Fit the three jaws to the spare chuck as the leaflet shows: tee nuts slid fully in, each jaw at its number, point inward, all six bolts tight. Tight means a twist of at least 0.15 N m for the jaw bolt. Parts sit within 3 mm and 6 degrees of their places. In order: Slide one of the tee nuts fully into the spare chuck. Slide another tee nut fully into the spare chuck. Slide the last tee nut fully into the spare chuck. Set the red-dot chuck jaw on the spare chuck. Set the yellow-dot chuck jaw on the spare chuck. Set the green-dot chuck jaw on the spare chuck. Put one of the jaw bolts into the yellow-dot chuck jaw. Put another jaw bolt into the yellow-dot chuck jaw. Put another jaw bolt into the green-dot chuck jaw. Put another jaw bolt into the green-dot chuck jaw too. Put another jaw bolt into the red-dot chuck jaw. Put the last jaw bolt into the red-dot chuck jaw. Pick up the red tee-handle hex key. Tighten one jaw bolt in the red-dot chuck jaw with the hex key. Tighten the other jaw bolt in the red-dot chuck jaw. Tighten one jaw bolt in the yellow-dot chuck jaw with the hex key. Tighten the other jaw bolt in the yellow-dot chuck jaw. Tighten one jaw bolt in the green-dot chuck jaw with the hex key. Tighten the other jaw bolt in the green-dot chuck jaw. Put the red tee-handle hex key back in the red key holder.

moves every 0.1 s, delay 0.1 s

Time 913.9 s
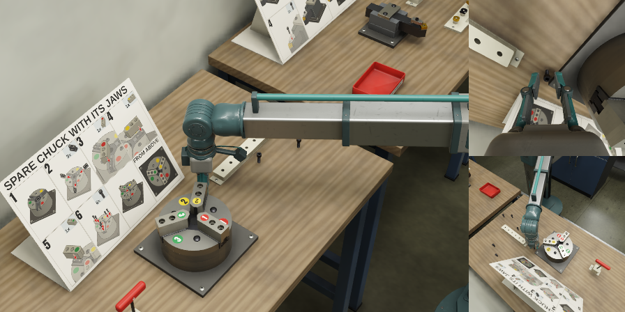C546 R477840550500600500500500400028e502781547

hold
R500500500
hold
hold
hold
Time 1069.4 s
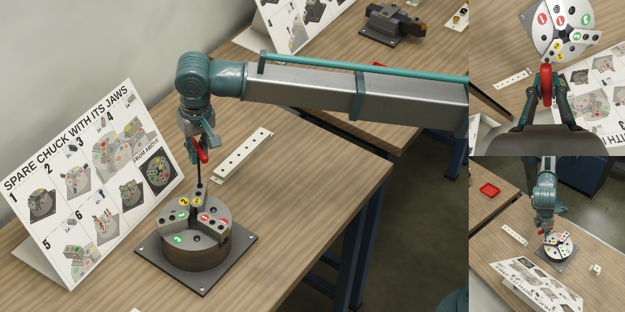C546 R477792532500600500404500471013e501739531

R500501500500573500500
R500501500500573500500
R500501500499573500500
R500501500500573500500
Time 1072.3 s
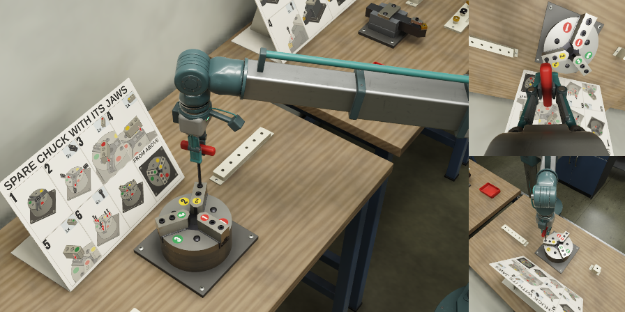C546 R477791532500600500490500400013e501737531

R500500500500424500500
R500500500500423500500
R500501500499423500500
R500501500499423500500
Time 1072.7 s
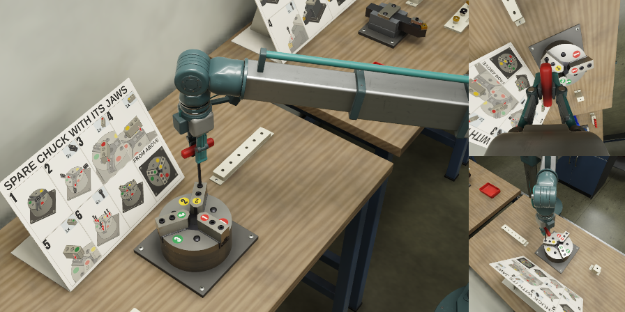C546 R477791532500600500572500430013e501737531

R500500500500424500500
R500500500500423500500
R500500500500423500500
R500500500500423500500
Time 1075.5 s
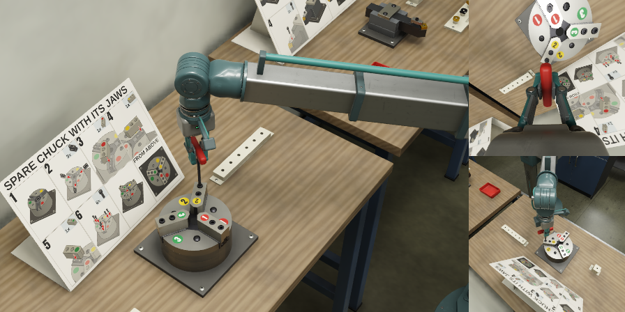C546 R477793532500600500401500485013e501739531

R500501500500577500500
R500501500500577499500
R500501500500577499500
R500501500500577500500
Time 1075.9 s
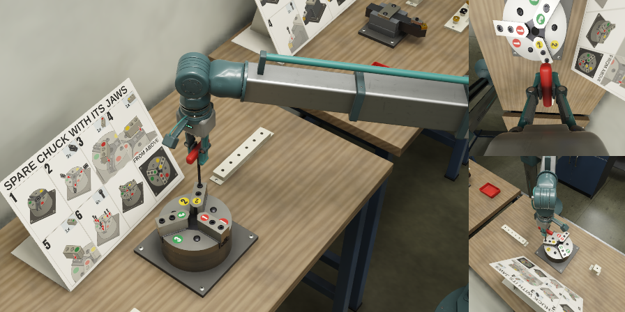C546 R477793532500600500419500559013e501739531

R500501500500572500500
R500501500500552500500
hold
hold
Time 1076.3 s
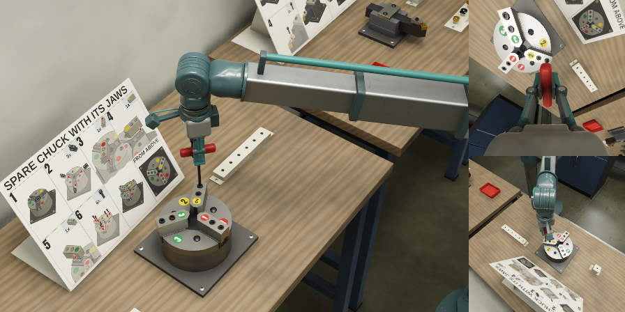C546 R477793532500600500483500599013e501739531

hold
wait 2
R500497500
R500493500500496499500
R500492500500475500500
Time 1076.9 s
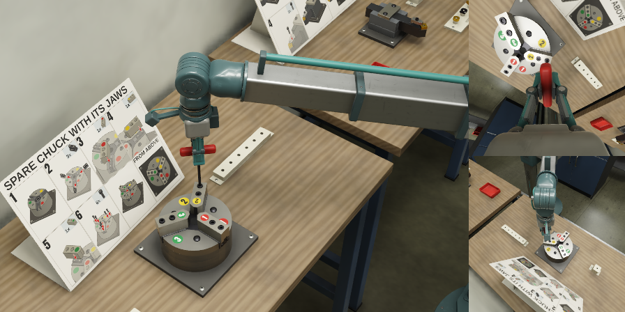C546 R477793532500600500485500599013e501739531

R501494500500451500500
R500498500500434500500
R499500500500427500500
R500500500499425500500
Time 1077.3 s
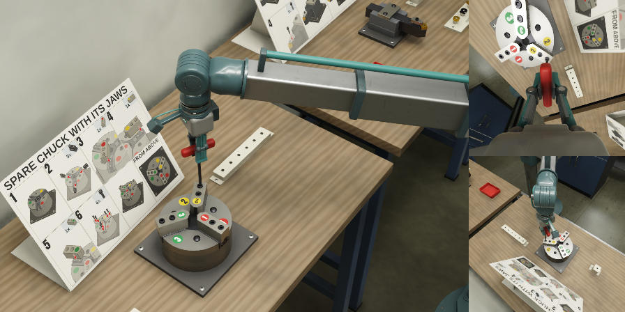C546 R477791532500600500436500577013e501737531

R500500500499424500500
R500500500499423500500
R500501500500423500500
R500500500500423500500
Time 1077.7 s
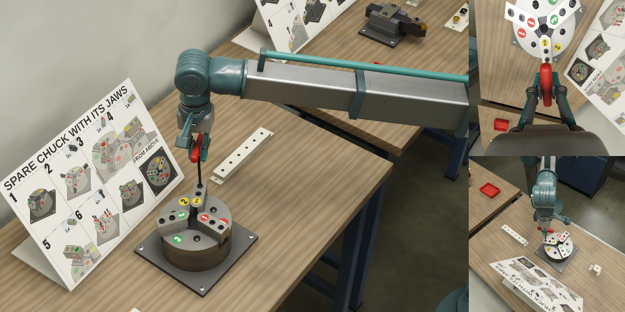C546 R477791532500600500400500498013e501737531

R500500500500424500500
R500500500500424500500
R500500500500423500500
R500500500500423500500
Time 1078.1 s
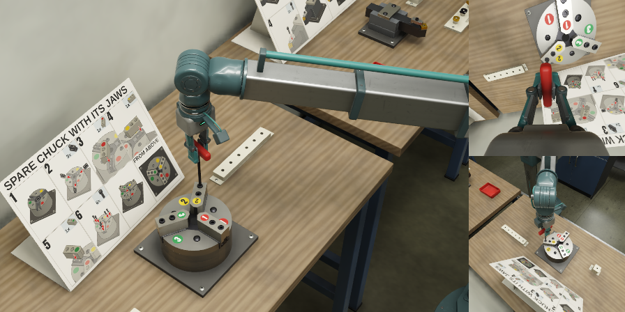C546 R477791532500600500439500421013e501737531

R500500500499423500500
R500501500499423500500
R500501500500423500500
R500500500500424500500
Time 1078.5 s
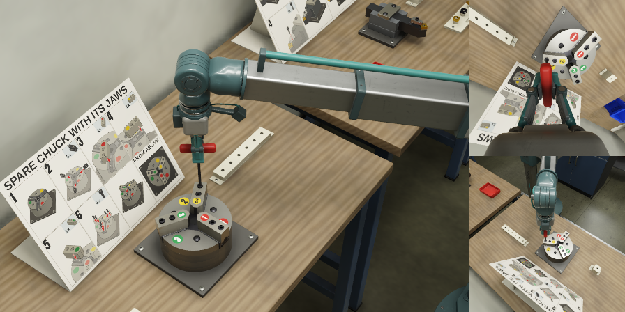C546 R477791532501600500524500403013e501738531

R500500500500424500500
R500500500500423500500
R500500500500423500500
R500500500500423500500
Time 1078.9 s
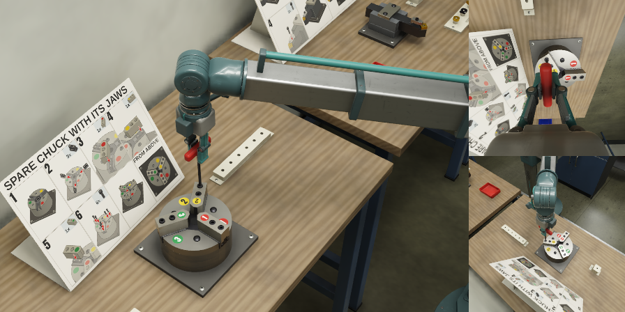C546 R477791532500600500591500458013e501738531

R500500500499423500500
R500500500499423500500
R500501500499428500500
R500502500500449501500
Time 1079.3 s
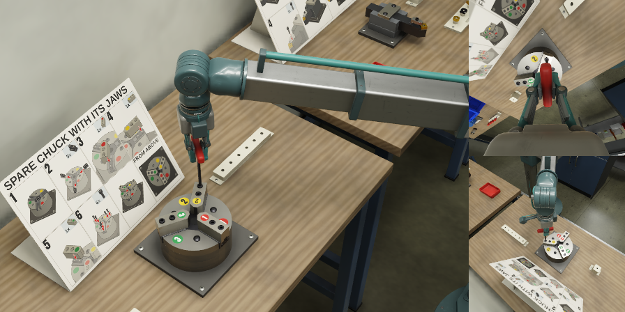C546 R477792532501600500589500545013e501738531

R500503500500472501500
R500503500
R500503500500501500500
R500503500500522500500
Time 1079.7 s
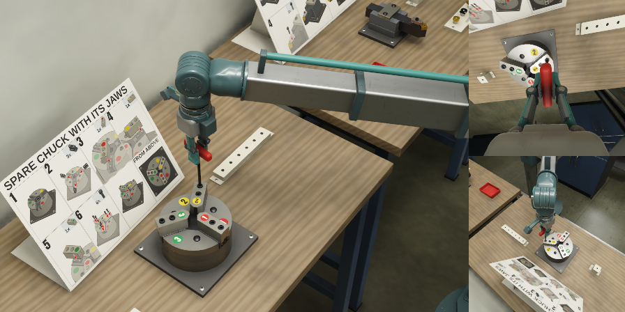C546 R477792532500600500569500572013e501739531

R500502500500545499500
R500500500500561499500
R500500500500568500500
R501500500500570500500
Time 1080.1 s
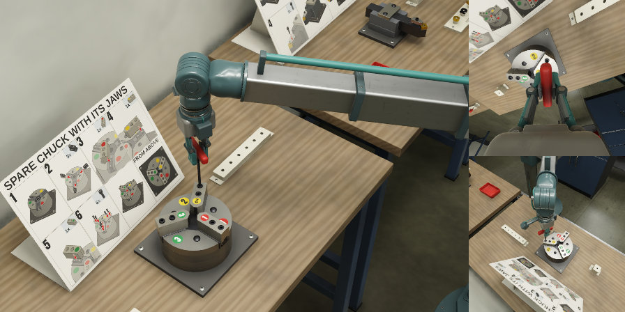C546 R476793532500600500595500530013e501739531

R501500500500571500500
R500500500500571499500
R500501500500571499500
R500501500500570499500
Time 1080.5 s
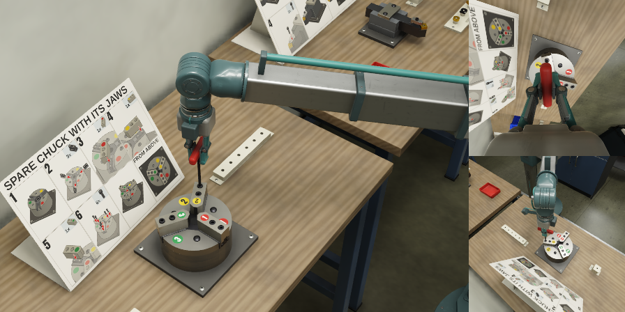C546 R477793532500600500587500450013e501739531

R501501499500570499500
R501501500500571499500
R500501500500571499500
R500501500500571499500
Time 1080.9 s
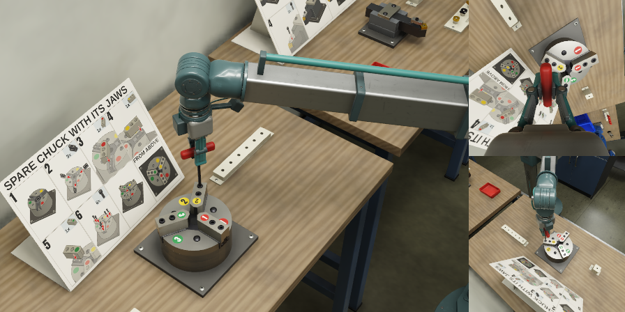C546 R477793532500600500522500402013e501739531

R500501500500571499500
R501501500500571500500
R501501499500571500500
R501502500500571500500
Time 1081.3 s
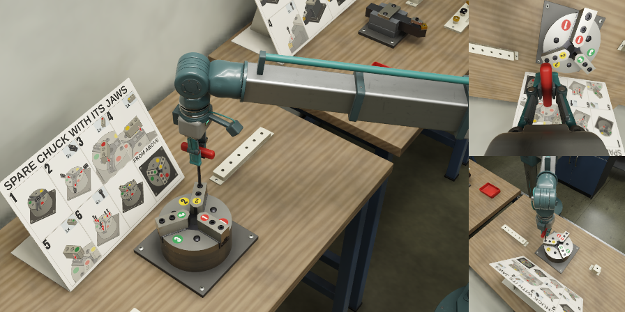C546 R477793532500600500443500418013e502739531

R500502500500571499500
R500502500500571499500
R500502500500571499500
R500502500500571499500
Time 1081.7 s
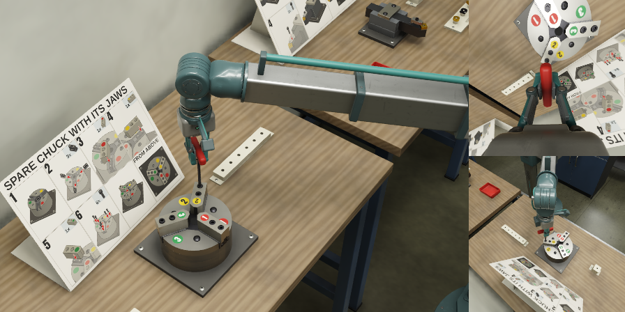C546 R477793532500600500401500487013e501739531

R500502500500571500500
R500502500500571500500
R500502500500571500500
R500502500500571499500
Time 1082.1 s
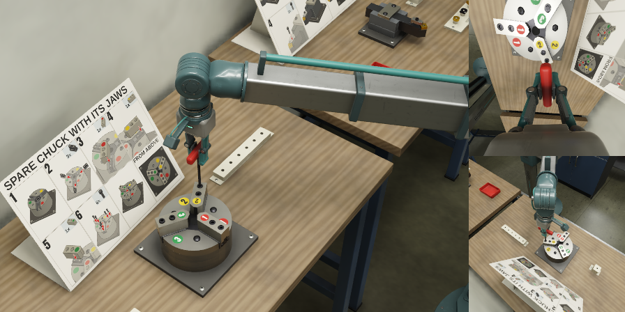C546 R477793532500600500423500564013e501739531

R500502500500567499500
R500502500500548499500
hold
hold
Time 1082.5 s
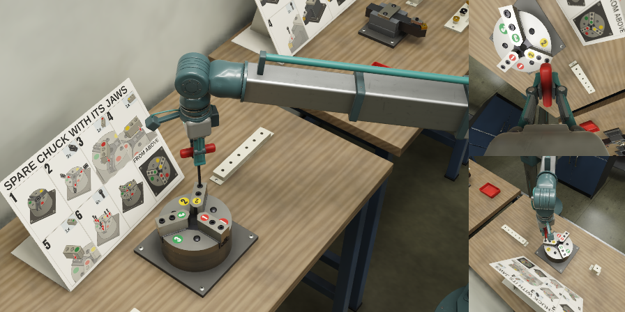C546 R477793532500600500482500598013e501739531

hold
hold
hold
R500497500
R500493500500496500500
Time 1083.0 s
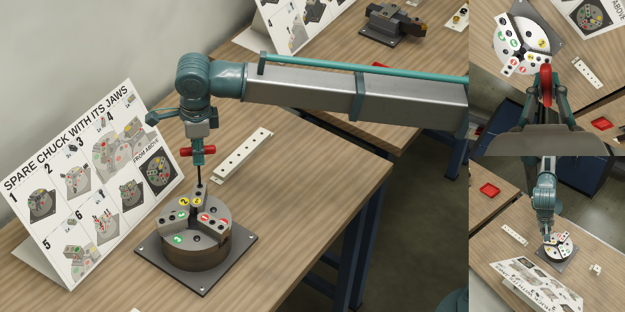C546 R477793532500600500487500599013e501739531

R500493500500475500500
R501494500500451500500
R500498500500433500500
R499500500500427500500
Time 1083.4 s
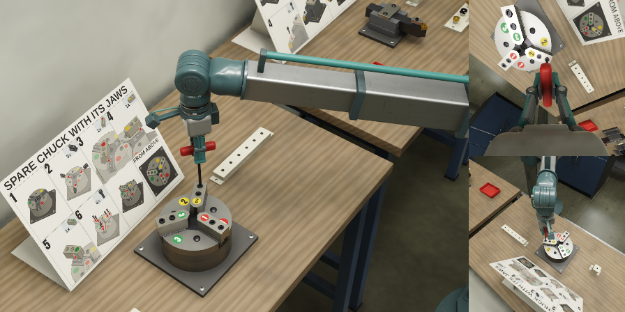C546 R477791532500600500463500593013e501738531

R500500500499425500500
R500500500499424500500
R500501500499423500500
R500501500500423500500
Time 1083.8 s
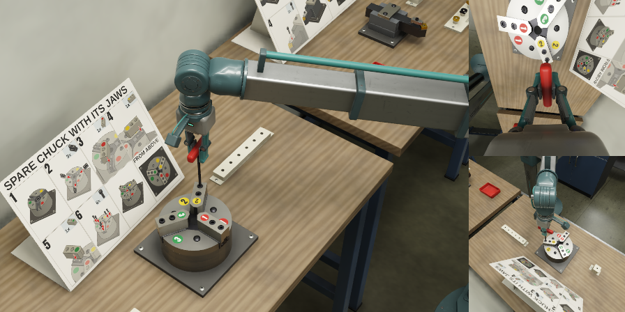C546 R477791532500600500402500521013e501738531

R500500500500423500500
R500500500500424500500
R500500500500424500500
R500500500500424500500
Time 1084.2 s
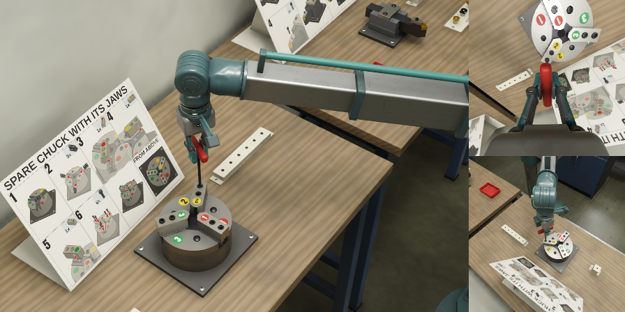C546 R477792532501600500422500437013e501738531

R500500500500423500500
R500500500499423500500
R500500500499423500500
R500500500500423500500
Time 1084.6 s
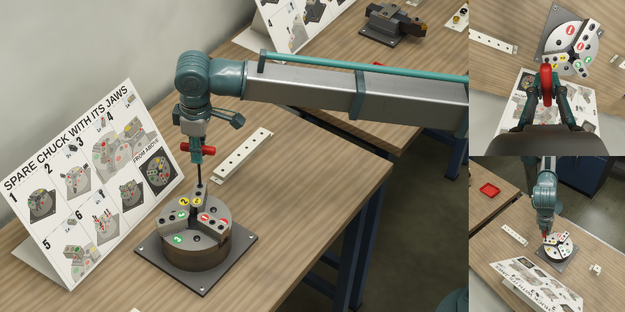C546 R477792532500600500501500400013e501738531

R500500500500423500500
R500501500500423500500
R500501500500424500500
R500500500500424500500
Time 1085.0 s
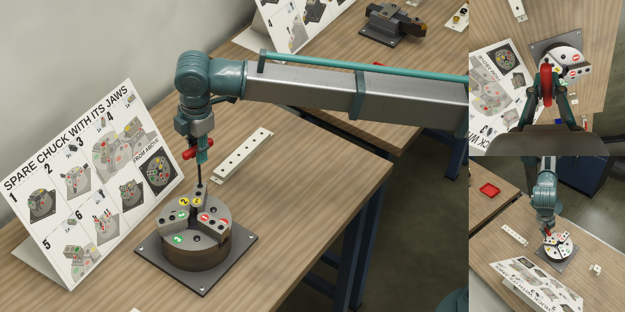C546 R477792532501600500579500438013e501738531

R500500500500423500500
R500500500499423500500
R500500500499423500500
R500501500499428500500
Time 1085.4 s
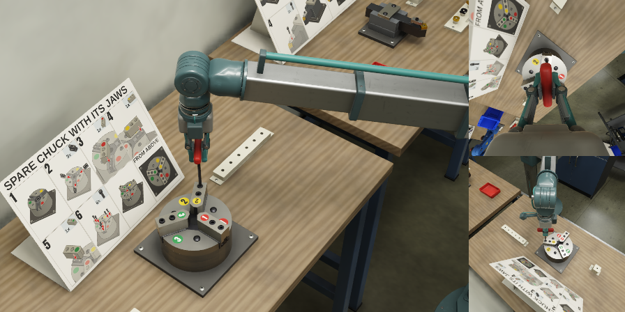C546 R477792532501600500597499523013e501738531

R500502500500448501500
R500503500
R500503500500490500500
R500503500500501500500
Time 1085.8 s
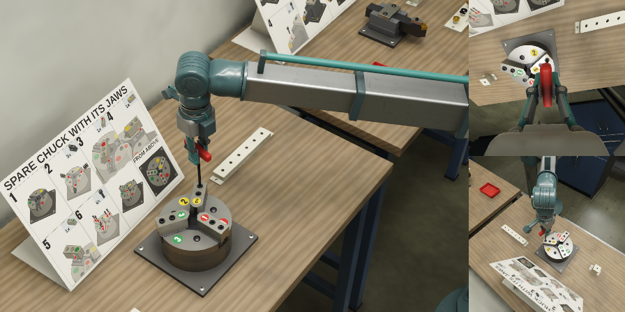C546 R477793532500600500571500570013e501739531

R500502500500524500500
R500502500500548500500
R500501500500566500500
R500501500500574500500
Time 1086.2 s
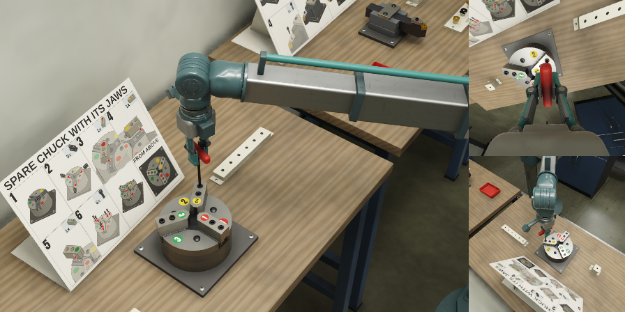C546 R477793532500600500589500545013e501739531

R500501500500576499500
R500501500500577499500
R500501500500577500500
R501501500500577500500
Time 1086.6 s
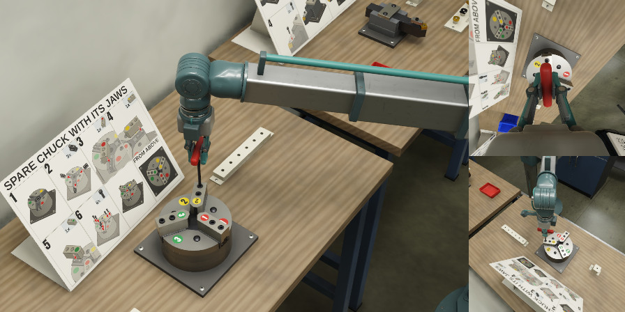C546 R476793532500600500591500459013e501739531

R501501500500576500500
R500501500500576499500
R500501500500577499500
R500502500500577499500
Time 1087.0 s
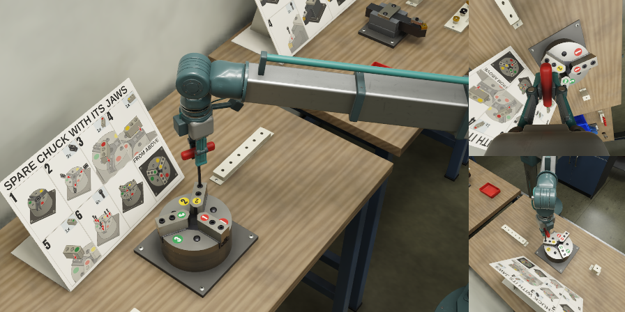C546 R477793532500600500536500407013e502739531

R500502500500577500500
R500502500500577500500
R500502500500577500500
R500502500500576500500
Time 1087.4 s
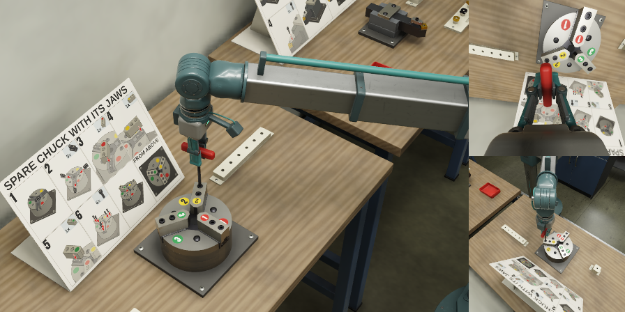C546 R477793532500600500449500414013e501739531

R500502500500576500500
R500502500500577500500
R500502500500577500500
R500502500500577500500
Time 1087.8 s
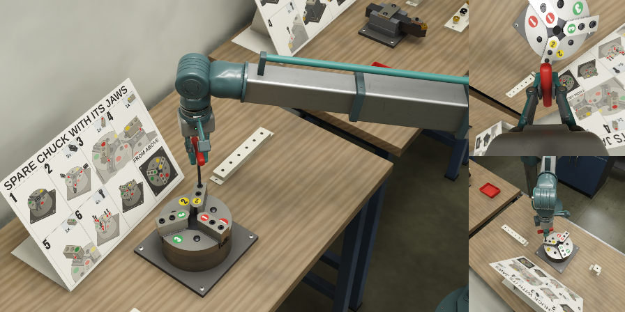C546 R477793532500600500401500485013e501739531

R500502500500577500500
R500502500500577500500
R500502500500576500500
R500502500500572500500
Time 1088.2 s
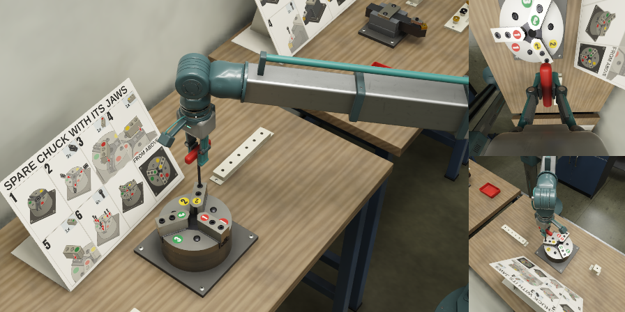C546 R477793532500600500435500576013e501740531

R500502500500552500500
hold
hold
hold
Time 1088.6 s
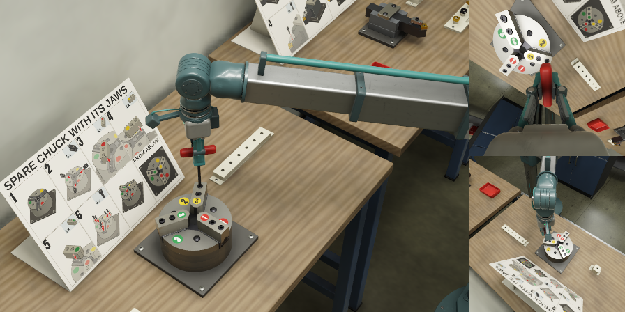C546 R477794532500600500484500599013e502740531

hold
hold
R500498500
R500494500500496499500
R500493500500475500500
